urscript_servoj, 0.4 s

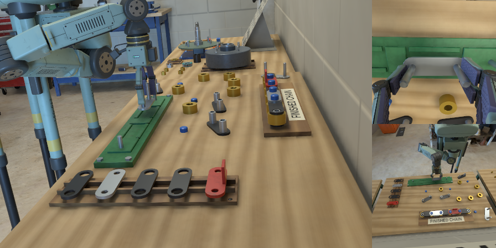R joints 106 101 -61 134 -62 102 -153, 464 -178 70, 0 0 -100, -11 99 0, 84. Torso joints 581. Base. Camera 888 -1264 380, -26 91 -33, 97 24 -9
servoj([1.8578, 1.7612, -1.0668, 2.3438, -1.0766, 1.7806, -2.6677])
rq_move(76)
set_torso([0.581])
set_base([0.000, 0.000, 0.0000])

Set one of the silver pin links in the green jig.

servoj([1.8598, 1.7511, -1.0817, 2.3519, -1.0916, 1.7745, -2.6647])
rq_move(98)
set_base([0.000, 0.000, -0.0001])
